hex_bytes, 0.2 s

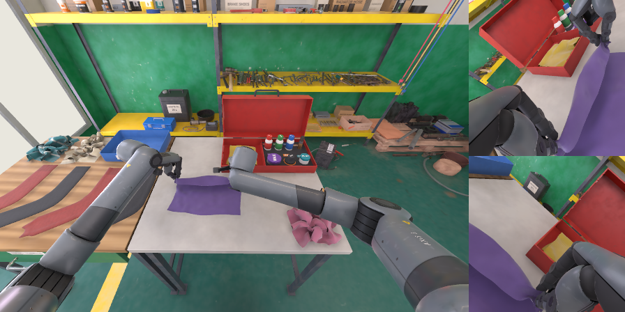R 0 562 494, 0 100 0, -12 0 99, 0, tips 17 37 123, 24 51 125, 6 51 124, -14 43 56. L -241 546 489, -1 100 1, -53 0 -85, 0, tips 15 -35 123, 24 -48 124, 6 -45 123, -14 -43 56. Base. Head 0 42. Camera 1463, 0 67 74, 100 0 0

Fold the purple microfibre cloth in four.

814764824800800800FFF8008008008008008008008008008008008008638A0840800800800FFD800800800800800800800800800800800800800800800800800
